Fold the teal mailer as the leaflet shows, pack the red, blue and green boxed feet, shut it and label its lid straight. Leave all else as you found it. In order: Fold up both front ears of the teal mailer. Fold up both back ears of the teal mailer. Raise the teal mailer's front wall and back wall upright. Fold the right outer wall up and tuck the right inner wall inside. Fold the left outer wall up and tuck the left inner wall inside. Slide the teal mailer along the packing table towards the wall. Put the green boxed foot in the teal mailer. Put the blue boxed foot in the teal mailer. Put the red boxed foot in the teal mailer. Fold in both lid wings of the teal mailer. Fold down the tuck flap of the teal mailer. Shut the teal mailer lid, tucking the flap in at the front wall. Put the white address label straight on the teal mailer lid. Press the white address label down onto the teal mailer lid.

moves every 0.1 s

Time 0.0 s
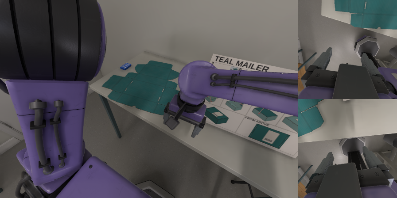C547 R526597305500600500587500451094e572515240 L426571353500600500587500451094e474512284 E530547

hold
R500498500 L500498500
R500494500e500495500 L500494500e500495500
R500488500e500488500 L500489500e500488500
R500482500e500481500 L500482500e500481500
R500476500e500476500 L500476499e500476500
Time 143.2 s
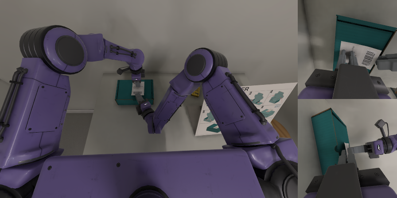C561 R481648338456518588500402520009e539564313 L481653361500600501502501400014e449545305 E498561

R501496472500500500504 L500503500
R502495472 L500498500
R503495475500500500512 L500493497
R507493473 L500490484
R512490469500500500511 L500490470
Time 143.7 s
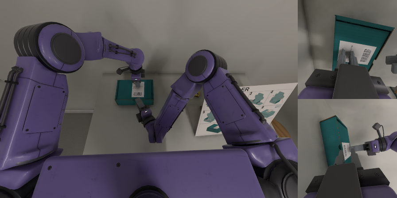C561 R483646327456519588500402521035e540567313 L481651358500600500502500400015e448543303 E498561

R519485468 L501496465
R523482471500500500505 L501504471
R523484480 L500511482
R520487489 L500514492
R512492495 L499511497
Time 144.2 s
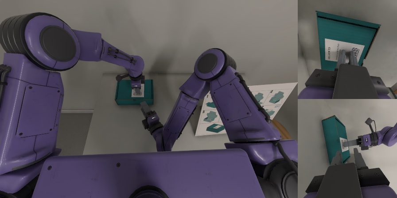C561 R491640318456519588499402521040e548568315 L481653350500600501502501400014e449538301 E498561

L500505499
R502498499 L500498499
L500492498
L500489492
L500489485
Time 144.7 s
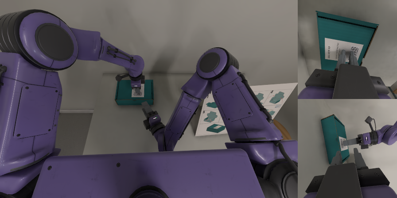C561 R492640317456519588500402521040e549567315 L481651348500600500502500400015e449536299 E498561

L500496482
L500504485
L500511491
L500514496
L500512499
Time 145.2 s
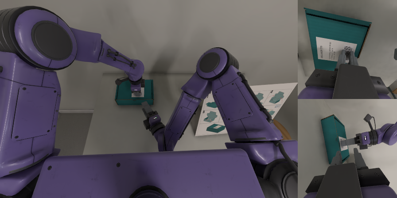C561 R492639317456519588500402521040e549567315 L481654344500600500502500400014e450535298 E498561

hold
hold
hold
hold
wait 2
R500501502
